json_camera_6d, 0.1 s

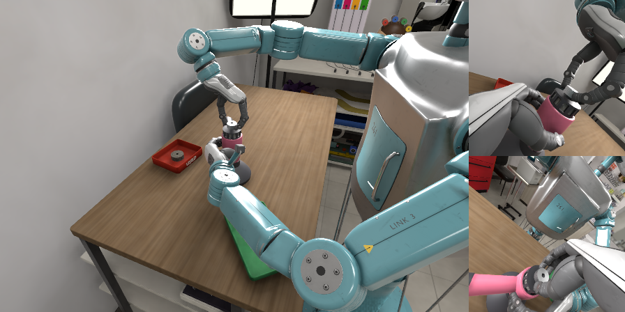R -7 -95 718, -1 80 59, 88 29 -37, 23, tips 15 26 124, 25 65 126, 6 65 125. L -8 -34 767, 53 -30 79, 84 32 -43, 52, tips 15 -12 124, 21 -79 125, 4 -78 125. Base. Camera 541, 0 -81 -59
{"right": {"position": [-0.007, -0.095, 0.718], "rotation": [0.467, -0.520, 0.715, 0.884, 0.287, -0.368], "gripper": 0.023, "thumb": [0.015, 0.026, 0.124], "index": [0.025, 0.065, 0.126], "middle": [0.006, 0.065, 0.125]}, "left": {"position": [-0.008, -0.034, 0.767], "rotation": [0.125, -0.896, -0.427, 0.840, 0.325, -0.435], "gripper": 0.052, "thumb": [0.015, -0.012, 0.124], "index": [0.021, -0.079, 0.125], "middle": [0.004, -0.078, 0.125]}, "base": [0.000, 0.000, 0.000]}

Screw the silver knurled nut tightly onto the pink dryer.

{"right": {"position": [-0.008, -0.095, 0.720], "rotation": [0.627, -0.458, 0.630, 0.779, 0.381, -0.498], "gripper": 0.020, "thumb": [0.015, 0.028, 0.124], "index": [0.024, 0.060, 0.125], "middle": [0.006, 0.064, 0.125]}, "left": {"position": [-0.009, -0.034, 0.767], "rotation": [0.125, -0.896, -0.427, 0.840, 0.324, -0.434], "gripper": 0.037, "thumb": [0.019, -0.050, 0.115], "index": [0.020, -0.054, 0.120], "middle": [0.004, -0.065, 0.122]}, "base": [0.000, 0.000, 0.000]}
